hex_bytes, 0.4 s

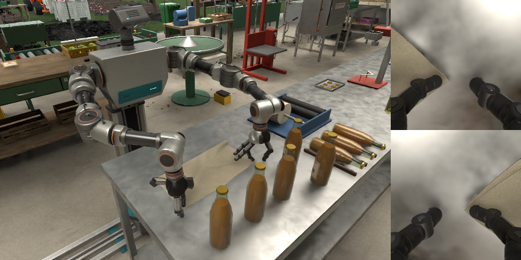R -63 721 657, 12 99 -6, 9 5 99, 32, tips 0 -26 145, 23 102 129, 0 24 147, -23 102 129. L 270 721 944, 4 99 -11, 100 -5 -8, 32, tips 0 25 145, 23 -103 129, 0 -24 147, -23 -101 131. Base. Camera 742, -1 51 86, 100 2 0

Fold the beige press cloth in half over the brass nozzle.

7D87F26EB800800800BFE8008008008008008008008008008008008007E68116D7800800800BF5800800800800800800800800800800800800800800800
